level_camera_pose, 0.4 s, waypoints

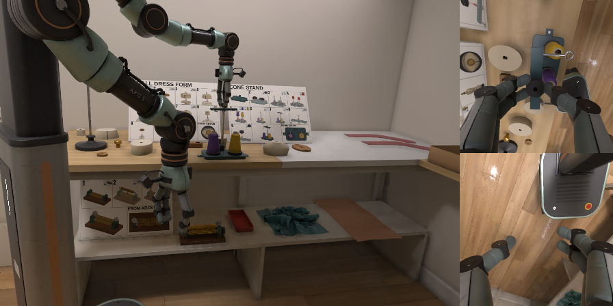R -112 385 737, 0 100 0, -68 0 73, 59, tips 0 -39 145, 12 38 146, -12 38 146. L -12 178 1375, 1 100 0, 28 0 -96, 18, tips 0 18 145, 12 -16 146, -12 -18 146. Base. Camera 1151, 2 27 96, 100 -6 0
R472596434500600500432500573059t500500500i500500500m500500500 L497544594501600500528500404018t500500500i500500500m500500500 B500500500

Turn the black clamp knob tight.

R472596434500600500432500573060 L496544594500600500443500418003t500489496i500506498m500507498
